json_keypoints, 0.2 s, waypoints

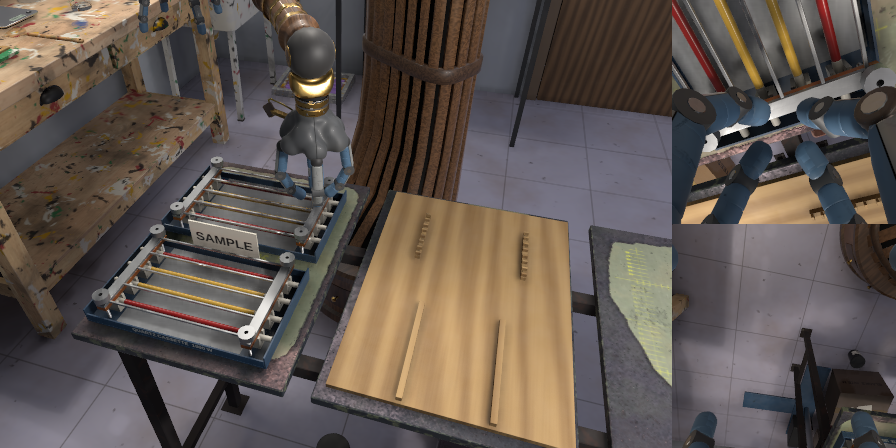R 462 -353 236, 0 0 -100, 0 100 0, 195, tips 0 -110 179, 109 0 179, 0 109 179, -109 0 179. L 555 353 102, 0 -1 -100, -53 -85 1, 36, tips 0 28 179, 28 0 178, 0 -28 178, -28 0 178. Camera 1049 1027 730, -48 -59 -65, -77 63 -1
{"right": {"points": [462.3, -353.4, 356.4, 462.0, -461.1, 236.4, 462.1, -245.7, 236.4], "thumb": [0.0, -109.6, 178.9], "index": [109.4, 0.0, 179.0], "middle": [0.0, 109.4, 179.0], "ring": [-109.4, 0.0, 179.0]}, "left": {"points": [555.4, 353.5, 222.2, 540.4, 329.1, 102.4, 570.1, 376.3, 102.0], "thumb": [0.0, 27.5, 178.5], "index": [28.0, -0.4, 178.5], "middle": [0.1, -27.8, 178.4], "ring": [-27.6, 0.1, 178.3]}}

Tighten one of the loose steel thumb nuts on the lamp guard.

{"right": {"points": [462.2, -352.9, 356.4, 461.8, -460.8, 236.6, 462.1, -245.4, 236.3]}, "left": {"points": [571.4, 364.4, 222.2, 568.5, 337.3, 102.1, 575.2, 392.3, 102.3], "thumb": [0.0, 26.8, 178.6], "index": [27.2, -1.2, 178.6], "middle": [0.2, -27.7, 178.4], "ring": [-27.5, 0.4, 178.2]}}
